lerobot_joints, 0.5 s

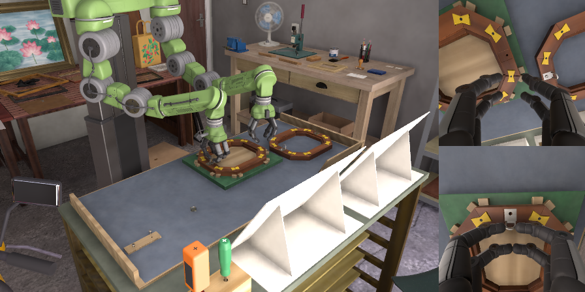R joints -16 -14 75 43 133 130 -12, 493 -76 937, 0 0 -100, -95 33 0, 14, tips 19 -16 131, 18 13 131, -18 8 128, -18 -7 128. L joints -10 27 29 56 121 147 -1, 608 102 985, 0 -1 -100, 67 75 0, 32, tips 19 24 146, 18 -24 147, -18 -24 147, -18 24 147. Torso joints 781. Base. Camera 1144 -1113 1633, -46 76 -46, 86 51 -2
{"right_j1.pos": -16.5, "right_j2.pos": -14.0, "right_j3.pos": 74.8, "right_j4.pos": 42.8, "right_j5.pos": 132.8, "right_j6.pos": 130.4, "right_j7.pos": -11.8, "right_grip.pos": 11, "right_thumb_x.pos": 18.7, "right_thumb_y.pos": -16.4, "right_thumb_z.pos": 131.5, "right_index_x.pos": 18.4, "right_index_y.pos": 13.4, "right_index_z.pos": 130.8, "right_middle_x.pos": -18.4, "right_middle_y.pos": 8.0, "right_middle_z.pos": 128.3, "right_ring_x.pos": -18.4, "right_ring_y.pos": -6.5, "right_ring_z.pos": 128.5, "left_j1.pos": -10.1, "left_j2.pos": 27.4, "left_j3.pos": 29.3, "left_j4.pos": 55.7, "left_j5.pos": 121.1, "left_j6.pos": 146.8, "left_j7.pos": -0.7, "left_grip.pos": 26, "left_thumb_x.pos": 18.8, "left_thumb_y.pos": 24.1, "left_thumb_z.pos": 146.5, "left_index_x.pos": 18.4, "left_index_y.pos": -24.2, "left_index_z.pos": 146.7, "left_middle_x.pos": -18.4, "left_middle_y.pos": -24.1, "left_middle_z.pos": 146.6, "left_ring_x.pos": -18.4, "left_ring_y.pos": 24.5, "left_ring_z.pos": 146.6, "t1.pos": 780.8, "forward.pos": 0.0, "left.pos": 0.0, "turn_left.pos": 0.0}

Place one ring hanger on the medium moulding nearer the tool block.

{"right_j1.pos": -16.5, "right_j2.pos": -13.8, "right_j3.pos": 75.0, "right_j4.pos": 42.6, "right_j5.pos": 132.6, "right_j6.pos": 130.8, "right_j7.pos": -12.0, "right_grip.pos": 0, "right_thumb_x.pos": 18.6, "right_thumb_y.pos": -12.4, "right_thumb_z.pos": 129.7, "right_index_x.pos": 18.4, "right_index_y.pos": 6.7, "right_index_z.pos": 127.8, "right_middle_x.pos": -18.4, "right_middle_y.pos": 7.1, "right_middle_z.pos": 127.9, "right_ring_x.pos": -18.4, "right_ring_y.pos": -5.8, "right_ring_z.pos": 128.2, "left_j1.pos": -10.1, "left_j2.pos": 27.4, "left_j3.pos": 29.3, "left_j4.pos": 55.7, "left_j5.pos": 121.1, "left_j6.pos": 146.8, "left_j7.pos": -0.7, "left_grip.pos": 26, "left_thumb_x.pos": 18.8, "left_thumb_y.pos": 24.1, "left_thumb_z.pos": 146.5, "left_index_x.pos": 18.4, "left_index_y.pos": -24.4, "left_index_z.pos": 146.0, "left_middle_x.pos": -18.4, "left_middle_y.pos": -23.9, "left_middle_z.pos": 146.6, "left_ring_x.pos": -18.4, "left_ring_y.pos": 24.9, "left_ring_z.pos": 146.5, "t1.pos": 780.8, "forward.pos": -0.1, "left.pos": 0.0, "turn_left.pos": 0.0}
